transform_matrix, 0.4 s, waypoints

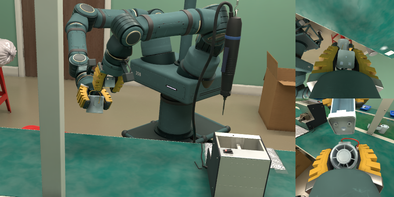R 664 225 125, 26 90 -34, 96 -20 22, 51. L 676 289 208, 3 -38 -92, 93 -33 17, 27. Camera 1327 1143 615, -64 -67 -38, -74 67 7
right matrix: -0.131 0.956 0.262 0.664 0.378 -0.196 0.905 0.225 0.917 0.217 -0.336 0.125; gripper: 0.051
left matrix: 0.367 0.930 0.031 0.676 0.865 -0.328 -0.380 0.289 -0.344 0.166 -0.924 0.208; gripper: 0.027

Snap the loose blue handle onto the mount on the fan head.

right matrix: -0.129 0.955 0.267 0.663 0.378 -0.201 0.904 0.225 0.917 0.217 -0.335 0.125; gripper: 0.042
left matrix: 0.363 0.931 0.026 0.676 0.861 -0.325 -0.390 0.284 -0.355 0.164 -0.920 0.195; gripper: 0.005
